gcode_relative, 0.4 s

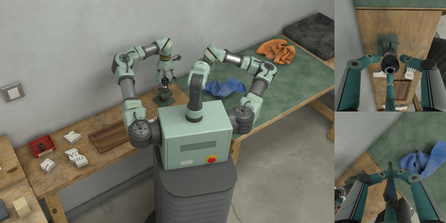R 572 -192 177, 46 3 -89, -66 -65 -37, 7, tips 0 -11 146, 10 6 146, -10 6 146. L 560 19 163, 0 0 -100, -59 -80 0, 50, tips 0 33 146, 29 -17 147, -28 -17 146. Base. Camera -965 295 1478, 69 -13 -71, -18 -98 0

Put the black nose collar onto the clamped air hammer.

T1 G91 G1 X0.0 Y0.0 Z0.0 A0.0 B0.0 C0.0 S0.0
T2 G91 G1 X0.1 Y-0.3 Z0.6 A-0.3 B-0.3 C47.1 S49.6
